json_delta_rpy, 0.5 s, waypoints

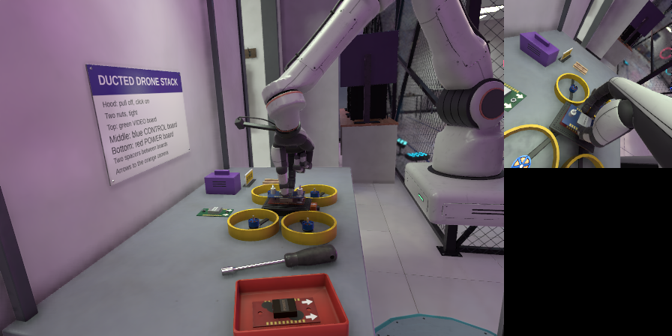R 533 71 941, 2 -1 -100, 2 -100 1, 34, tips 21 39 177, 34 95 178, 9 94 178, -14 60 80, -31 59 72. Base. Camera 383 887 1215, 28 -93 -25, -96 -27 -8

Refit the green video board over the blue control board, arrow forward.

{"arm": {"position": {"x": 0.6, "y": -0.5, "z": 8.1}, "grip": 0.28, "thumb": {"thumb_x": 1.0, "thumb_y": -1.9, "thumb_z": -0.2}, "index": {"index_x": 0.0, "index_y": 1.4, "index_z": 0.0}, "middle": {"middle_x": 0.0, "middle_y": 1.7, "middle_z": -0.9}, "ring": {"ring_x": 0.1, "ring_y": -2.5, "ring_z": 10.0}, "little": {"little_x": 0.7, "little_y": -3.0, "little_z": 10.5}}, "base": {"forward": 0.1, "left": -0.2, "turn_left": 0.0}}
